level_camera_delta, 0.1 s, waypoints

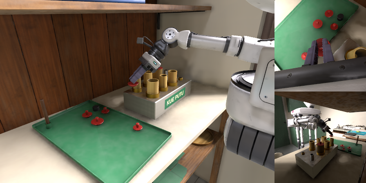R -24 239 685, -70 70 -15, -21 0 98, 12. Base. Camera 420, -1 40 92, 100 3 0

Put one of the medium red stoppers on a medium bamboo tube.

R515488524500510500488 B500500500
